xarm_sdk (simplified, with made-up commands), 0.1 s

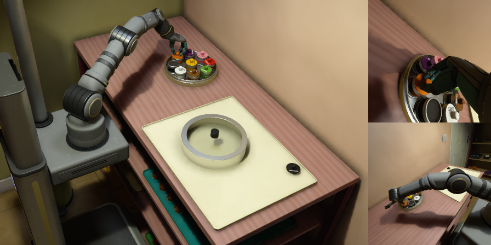R 598 311 60, 0 0 -100, 96 -28 0, 11, tips 13 26 105, 19 49 106, 3 52 105. Base. Camera -244 -1098 1141, 40 62 -67, 86 -50 5
arm.set_servo_cartesian([598.0, 311.1, 59.5, -179.9, 0.2, 73.7])
arm.set_gripper_position(119)
arm.move_thumb(12.5, 26.4, 104.7)
arm.move_index(18.9, 48.7, 105.6)
arm.move_middle(3.1, 52.0, 105.2)
base.move(0.0, 0.0, 0.0)

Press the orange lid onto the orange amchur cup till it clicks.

arm.set_servo_cartesian([598.9, 305.7, 79.7, -179.9, 0.2, 73.2])
arm.set_gripper_position(228)
arm.move_thumb(12.5, 20.4, 104.7)
arm.move_index(18.9, 56.7, 105.6)
arm.move_middle(3.2, 58.0, 105.2)
base.move(0.0, -0.1, 0.0)
